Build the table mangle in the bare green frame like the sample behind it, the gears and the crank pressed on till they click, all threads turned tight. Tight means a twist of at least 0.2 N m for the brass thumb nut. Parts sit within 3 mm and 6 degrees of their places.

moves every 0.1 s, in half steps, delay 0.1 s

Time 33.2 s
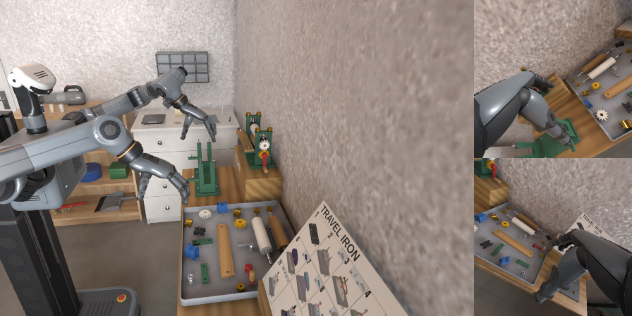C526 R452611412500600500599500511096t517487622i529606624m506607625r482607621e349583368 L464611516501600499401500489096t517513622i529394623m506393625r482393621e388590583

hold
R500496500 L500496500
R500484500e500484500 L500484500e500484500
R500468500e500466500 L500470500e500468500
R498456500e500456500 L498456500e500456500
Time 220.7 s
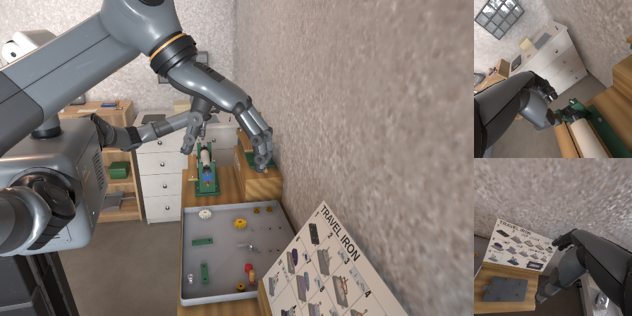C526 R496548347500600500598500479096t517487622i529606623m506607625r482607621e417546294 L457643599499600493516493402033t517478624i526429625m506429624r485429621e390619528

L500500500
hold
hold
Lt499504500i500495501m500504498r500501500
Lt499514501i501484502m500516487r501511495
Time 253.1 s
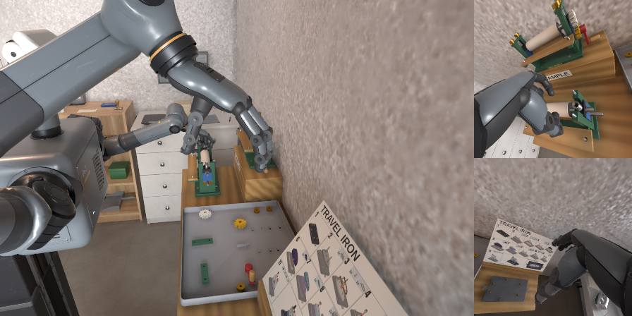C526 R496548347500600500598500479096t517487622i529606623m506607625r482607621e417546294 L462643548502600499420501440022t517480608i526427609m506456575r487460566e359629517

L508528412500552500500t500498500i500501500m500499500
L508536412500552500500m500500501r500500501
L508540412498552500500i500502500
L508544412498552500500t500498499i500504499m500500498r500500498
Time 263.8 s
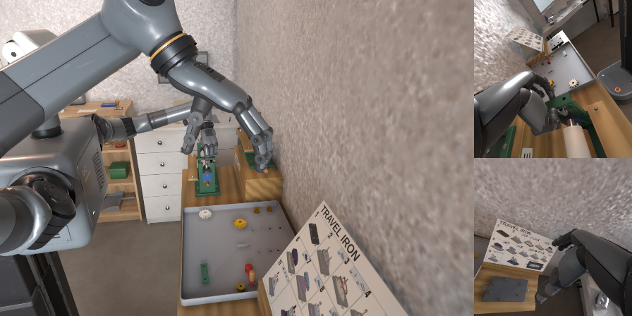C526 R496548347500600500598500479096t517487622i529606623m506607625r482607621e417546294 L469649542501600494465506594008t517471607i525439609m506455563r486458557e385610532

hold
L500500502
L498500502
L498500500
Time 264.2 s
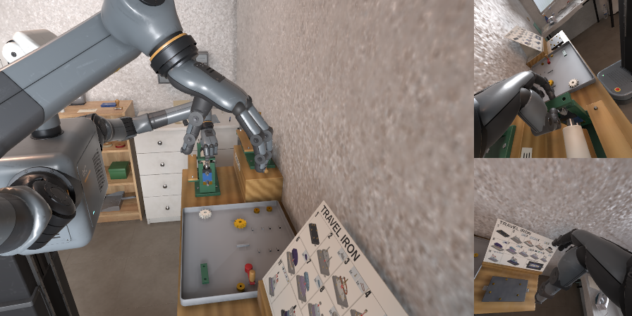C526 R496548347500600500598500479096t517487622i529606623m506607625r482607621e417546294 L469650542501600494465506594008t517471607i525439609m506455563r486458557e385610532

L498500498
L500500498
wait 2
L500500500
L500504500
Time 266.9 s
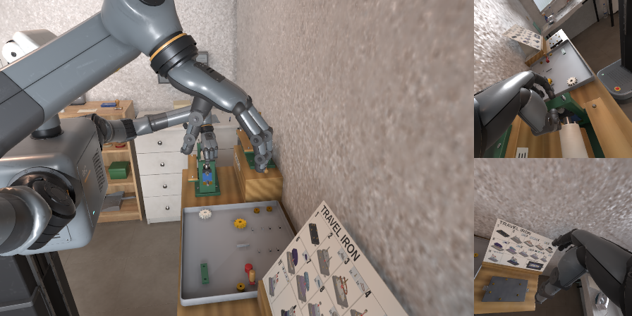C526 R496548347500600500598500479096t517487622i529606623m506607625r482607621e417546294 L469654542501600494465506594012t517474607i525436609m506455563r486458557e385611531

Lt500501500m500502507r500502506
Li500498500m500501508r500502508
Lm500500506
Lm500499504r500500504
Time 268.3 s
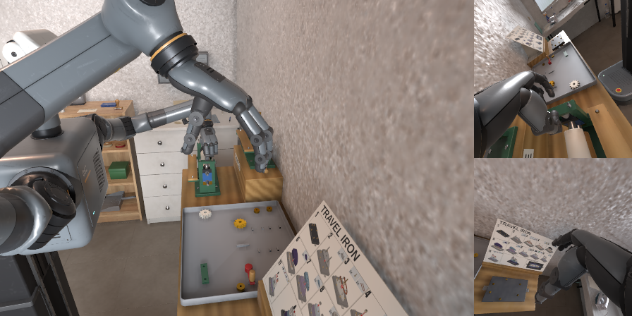C526 R496548347500600500598500479096t517487622i529606623m506607625r482607621e417546294 L469646541501600494463506593017t517476608i526430610m506456575r487460566e383609532

L502510408500466500500
L505526398500462500500
L505536396500462500500
L505538396500462500500
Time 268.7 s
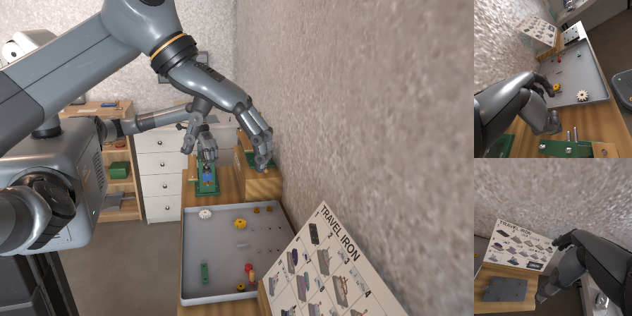C526 R496548347500600500598500479096t517487622i529606623m506607625r482607621e417546294 L470647523501600496442504582017t517476608i526431610m506456575r487460566e372611530

L505540396500460500500
L507538396500460498500
L505538396500462498500
L505538396500462498500
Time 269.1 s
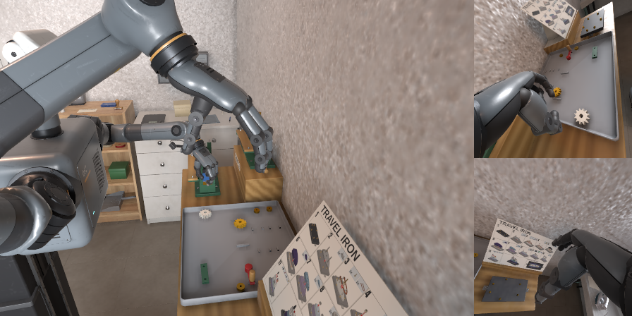C526 R496548347500600500598500479096t517487622i529606623m506607625r482607621e417546294 L471656501502600497421504561017t517476608i526431610m506456575r487460566e364614527

L505538396500462500500
L507536396498462500500
L507538398500460498500
L507538398500460498500
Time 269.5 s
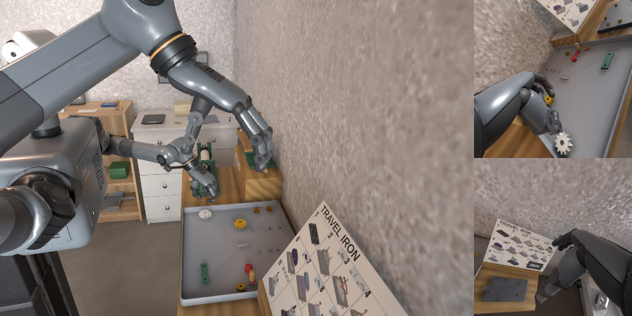C526 R496548347500600500598500479096t517487622i529606623m506607625r482607621e417546294 L472664478503600497407503537017t517476608i526431610m506456575r487460566e366625522

L507536398500462500500
L507536398502462500500
L507536398502460500500
L507536396502460500500
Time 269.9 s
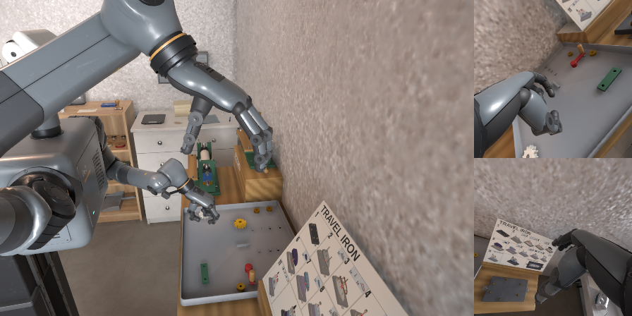C526 R496548347500600499598500479096t517487622i529606623m506607625r482607621e417546294 L473672456503600499400503509017t517476608i526431610m506456575r487460566e373644506

L507538396502462500500
L507538398500464498500
L504538408500466498500
L504540420500470500500
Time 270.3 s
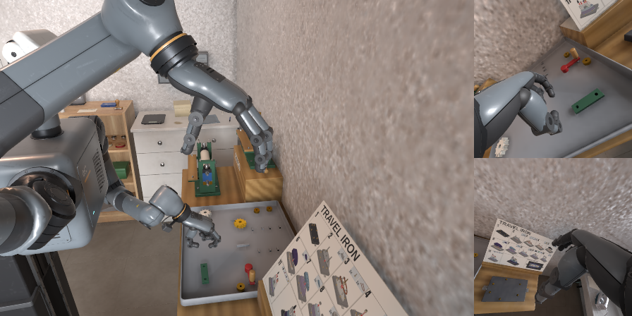C526 R496548347500600499598500479096t517487622i529606623m506607625r482607621e417546294 L475680434503600500402503480017t517476608i526431610m506456575r487460566e381656484

L502540448500480500500
L501536478
L500524496
L500510502
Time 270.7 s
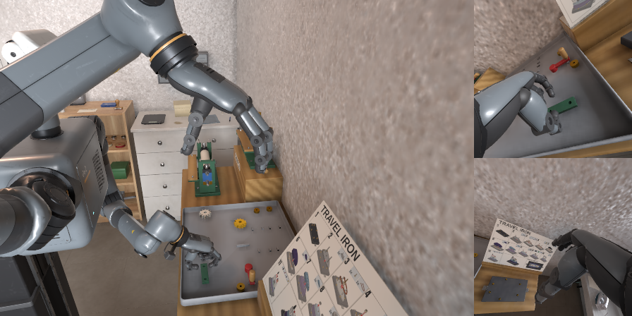C526 R496548346500600500598500479096t517487622i529606623m506607625r482607621e417546294 L475688422503600501406504465017t517476608i526431610m506456575r487460566e384659472

L500502502500500500500
hold
L500500500
hold
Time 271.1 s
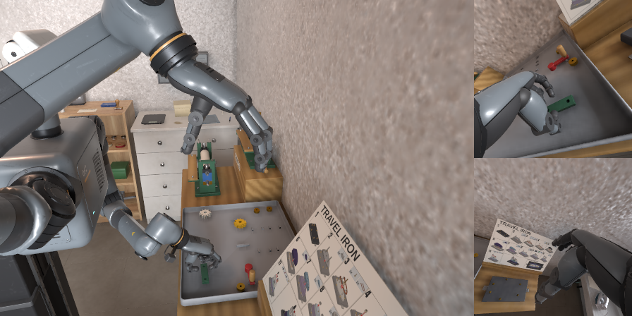C526 R496548347500600500598500479096t517487622i529606623m506607625r482607621e417546294 L475690422503600501406504465017t517476608i526431610m506456575r487460566e384659472

hold
hold
L500504502
L500508502
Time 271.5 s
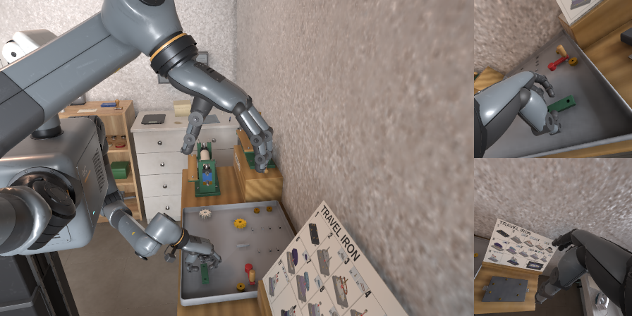C526 R496548347500600500598500479096t517487622i529606623m506607625r482607621e417546294 L475690422503600501406504465017t517476608i526431610m506456575r487460566e384659472

L502510500500498500500
L502512500e506500504
L500512500
L500512502
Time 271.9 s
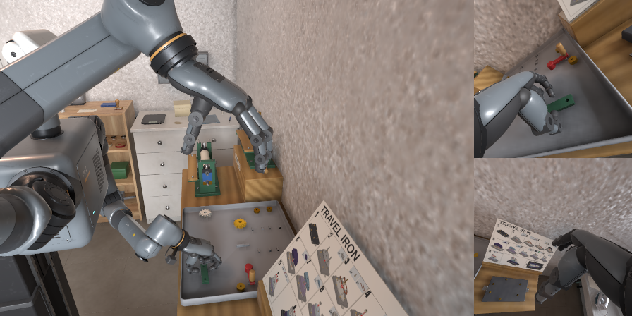C526 R496548347500600500598500479096t517487622i529606623m506607625r482607621e417546294 L476692422503600501407504464017t517476608i526431610m506456575r487460566e384659472

L500510500
L500510500
L500510500
L500510500
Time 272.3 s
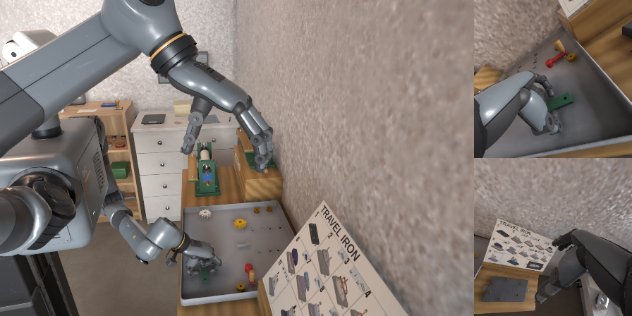C526 R496548347500600500598500479096t517487622i529606623m506607625r482607621e417546294 L476694422503600501407504464017t517476608i526431610m506456575r487460566e384658473

L500508500
L500500500
hold
hold
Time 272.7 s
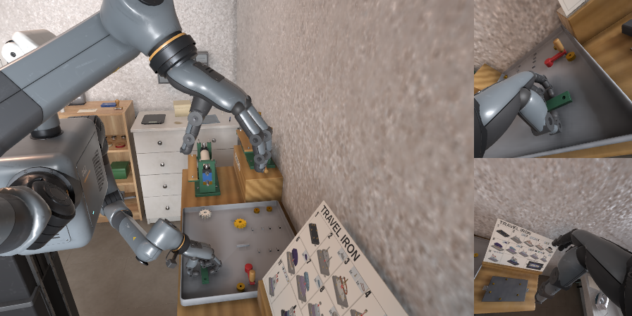C526 R496548347500600500598500479096t517487622i529606623m506607625r482607621e417546294 L476695422503600501407504464016t517476607i526430609m506456575r487460566e384658473

hold
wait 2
Lt500496500i499505499
L500500500t500495500
Li499506499
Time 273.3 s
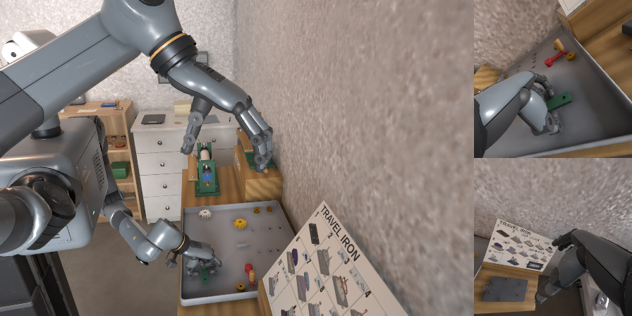C526 R496548347500600500598500479096t517487622i529606623m506607625r482607621e417546294 L476695422503600501407504464016t517476607i526431609m506456575r487460566e384658473

Li499505500
Li500502500
Lt500503500
L500502500t501499499i500502498m500500499r500500499
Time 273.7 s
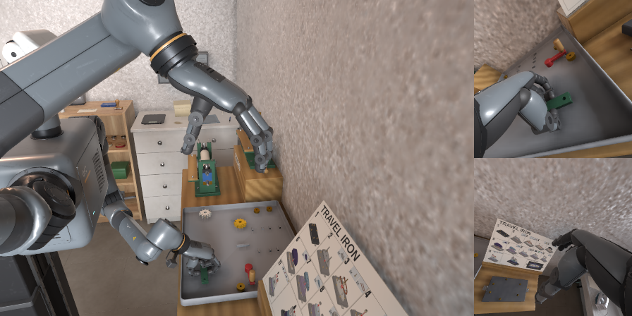C526 R496548347500600500598500479096t517487622i529606623m506607625r482607621e417546294 L476695422503600501407504464009t517472608i525437609m506456575r487460566e384658473

Lt501496498i500505497m500500497r500500497
L500504500t501494498i499506497
Lt501494499i500507498m500500497r500500497
Lt501494499m500500497r500500497
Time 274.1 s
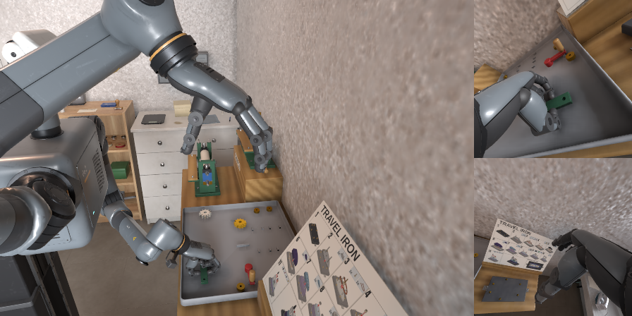C526 R496548347500600500598500479096t517487622i529606623m506607625r482607621e417546294 L476695422503600501407504464008t517472606i525438608m506456572r487460564e384658473

L500504502m500500497
Li499507497m500500497r500500497
Lt501494498m500500497r500500497
hold
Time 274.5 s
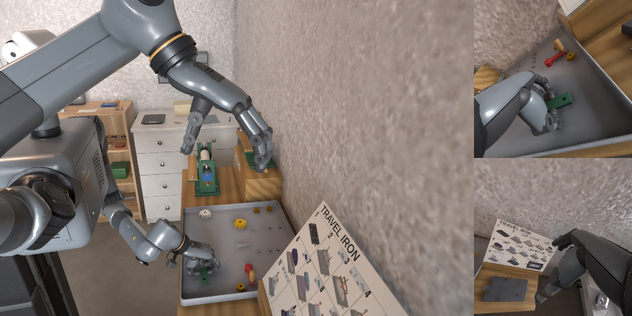C526 R496548347500600500598500479096t517487622i529606623m506607625r482607621e417546294 L476695422504600501407504464008t517471607i525439608m506456569r487460560e384658473

Lm500500497r500499498
hold
L500500502
L500486502m500499498r500499499
L500468508
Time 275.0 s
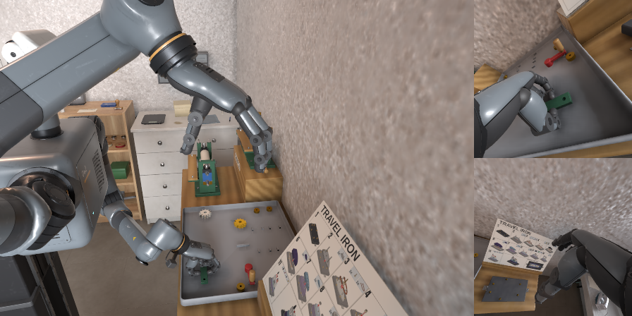C526 R496548347500600500598500479096t517487622i529606623m506607625r482607621e417546294 L476695422504600501407504464008t517471607i525438608m506456565r487459558e384659473

L499452526500494500500
L494446550500486500500
L493450578500480500500
L490456598500476500500e477494527
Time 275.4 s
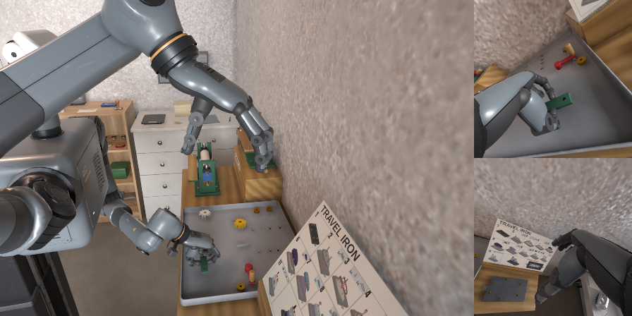C526 R496548347500600500598500479096t517487622i529606623m506607625r482607621e417546294 L475686428503600501408504460008t517471607i525438609m506455564r487458557e383658473

L489460608502474502500e477494529
L489460608502472500500e479494525
L491460606500472500500
L491460604500474500500
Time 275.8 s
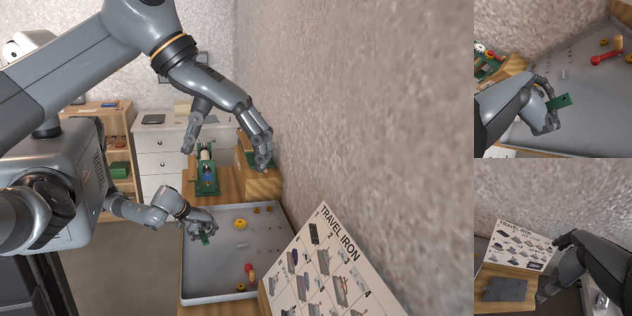C526 R496548347500600500598500479096t517487622i529606623m506607625r482607621e417546294 L473677450503600502418503443008t517471607i525438609m506455564r487458557e377657479

L489460606502474500500
L489460608502472500500
L489460606502472500500e499494518
L489460606502474500500e505494520
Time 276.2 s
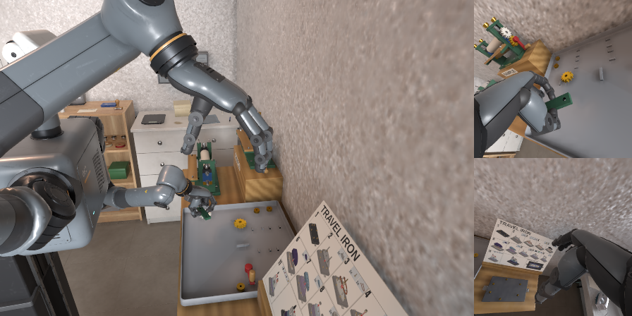C526 R496548347500600500598500479096t517487622i529606623m506607625r482607621e417546294 L471669472503600502431503428008t517471607i525438609m506455564r487458557e374656482

L491460606502474500500e509494518
L491460604500474500500e515496517
L489458606502472500500e521496519
L489460606502472500500e525494521
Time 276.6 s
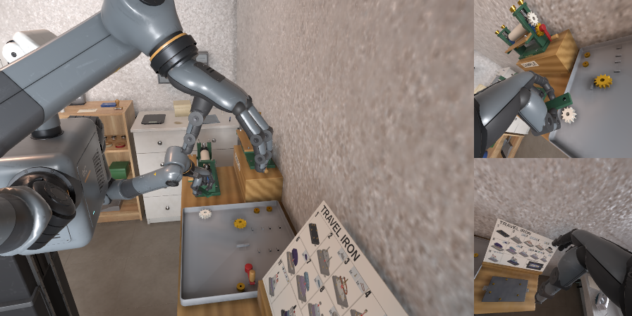C526 R496548347500600500598500479096t517487622i529606623m506607625r482607621e417546294 L469660495502600502446503416008t517471607i525438609m506455564r487458557e375655486

L491460606502474500500
L489460606502474500500
L489458606502472500500
L491460606502472500500
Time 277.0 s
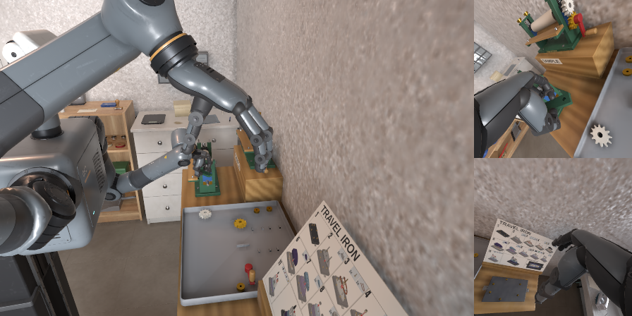C526 R496548347500600500598500479096t517487622i529606623m506607625r482607621e417546294 L466652518501600503464503407008t517471607i525438609m506455564r487458557e381654491

L491464606500474500500e534480540
L489470608500474500500e528476541
L489480610502472500500e526476537
L489488612502470500500e524476535
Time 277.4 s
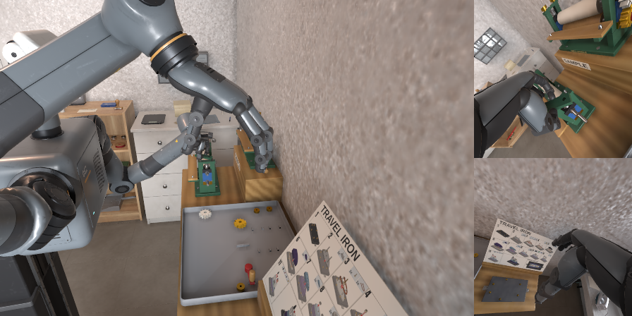C526 R496548347500600500598500479096t517487622i529606623m506607625r482607621e417546294 L464644541501600502483502401008t517471607i525438609m506455564r487458557e389650498

L489494614502470500500
L489496614502472500500
L489498612502472500500
L489498612504472500500
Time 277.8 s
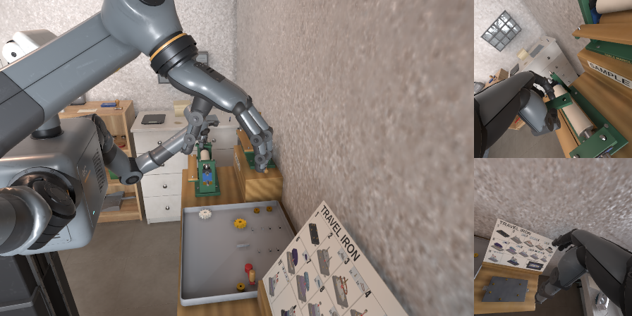C526 R496548347500600500598500479096t517487622i529606623m506607625r482607621e417546294 L461643565500600502505502400008t517471607i525438609m506455564r487458557e395644506

L489498614504472500500e528456541
L489500608502474500500e528452541
L492506594502476500500
L493516574504482500500
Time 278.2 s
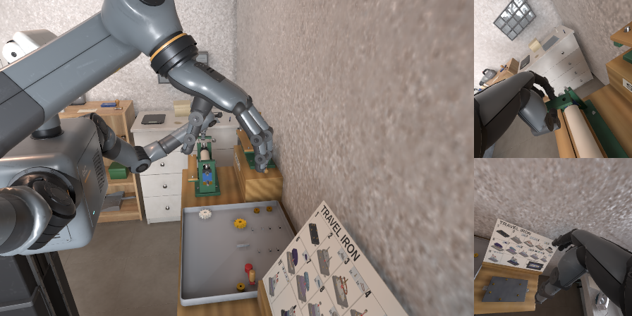C526 R496548347500600500598500479096t517487622i529606623m506607625r482607621e418546294 L459643589499600502525502403008t517471607i525438609m506455564r487458557e402635514

L496526542504490500500
L499528514502496500500
L502516502
L500506500
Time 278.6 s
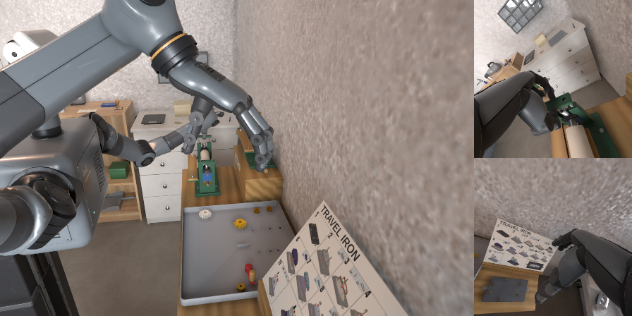C526 R496548347500600500598500479096t517487622i529606623m506607625r482607621e417546294 L458647599499600502534503406008t517471607i525438609m506455564r487458557e405631517

hold
hold
hold
L500500498502500498500
L500500496506498498500
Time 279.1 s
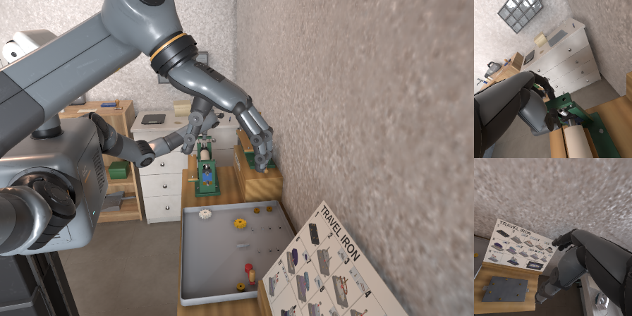C526 R496548347500600500598500479096t517487622i529606623m506607625r482607621e417546294 L458648600498600503534503406008t517471607i525438609m506455564r487458557e405631517

L498502496508498498500
L498506498
L498510500502498498500
L500510500
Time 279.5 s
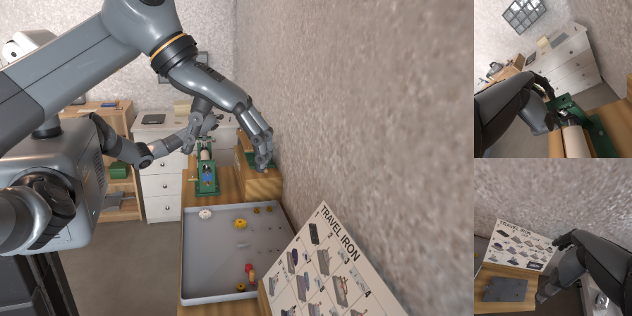C526 R496548347500600500598500479096t517487622i529606623m506607625r482607621e417546294 L458649599500600507535507407008t517471607i525438609m506455564r487458557e403633515

L500512500502500500500
L500510500
L500510498
L500510498
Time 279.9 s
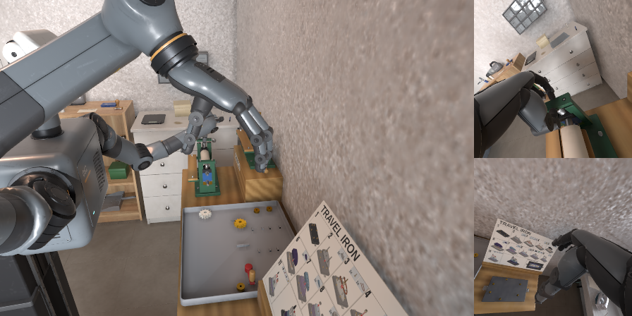C526 R496548347500600500598500479096t517487622i529606623m506607625r482607621e417546294 L458652599500600508535508407008t517471607i525438609m506455564r487458557e402634515

L500512500
L500512500
L500508500
hold
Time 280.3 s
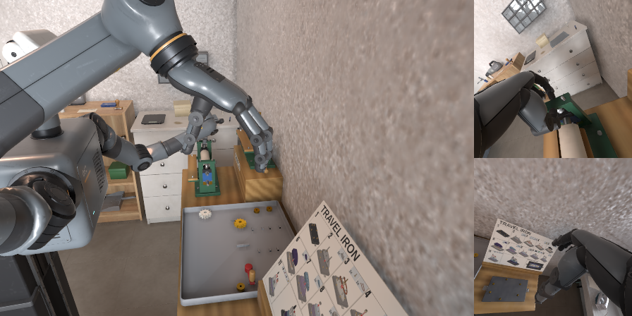C526 R496548347500600500598500479096t517487622i529606623m506607625r482607621e417546294 L458654599500600508535508407008t517471607i525438609m506455564r487458557e402635514

L500498500
hold
L500500500
hold
